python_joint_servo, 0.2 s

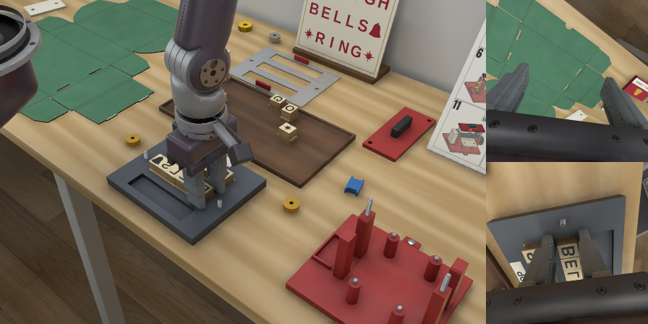R joints 36 53 37 107 0 -17 -102, 254 -332 831, 0 0 -100, -91 41 0, 32. L joints 1 22 32 89 0 37 -1, 459 198 1052, 0 0 -100, 0 100 0, 94. Torso joints 838. Base. Camera -277 -563 1396, 71 23 -66, 30 -95 -1
right.servo_j([0.637, 0.920, 0.641, 1.875, -0.007, -0.294, -1.776])
right.gripper.move(0.032)
left.servo_j([0.025, 0.383, 0.564, 1.557, -0.001, 0.638, -0.024])
left.gripper.move(0.094)
torso.move(0.838)
base.move(0.000, 0.000, 0.000)

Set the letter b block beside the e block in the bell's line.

right.gripper.move(0.038)
